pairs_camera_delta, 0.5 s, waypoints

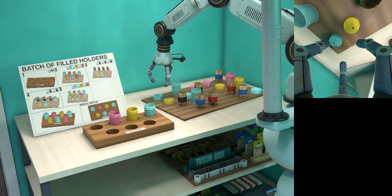R 72 -83 1716, -3 90 44, -61 33 -72, 66, tips 0 -41 146, 36 20 147, -35 21 146. Base. Camera 602, -5 -94 -33

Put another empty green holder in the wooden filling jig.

position x=+65 y=-30 z=+89 rotation rx=+1.8 ry=-0.5 rz=+0.9 grip=+1 index index_x=+0 index_y=+0 index_z=+0 middle middle_x=+0 middle_y=+0 middle_z=+0 | base forward=+0 left=+0 turn_left=+0.0
